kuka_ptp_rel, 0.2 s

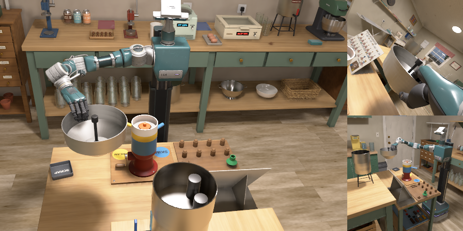R joints 70 76 -47 75 116 -64 -41, 587 -436 389, 33 21 -92, 76 52 39, 0, tips 16 38 124, 20 52 125, 5 50 123, -12 50 121, -27 61 109. Torso joints 694. Base. Camera 1783 -324 1209, -81 18 -56, 17 98 8

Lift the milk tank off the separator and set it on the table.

PTP_REL {A1 -2.77, A2 -1.40, A3 -0.36, A4 -3.79, A5 -1.27, A6 4.11, A7 -1.40}
GRIP(0.1)
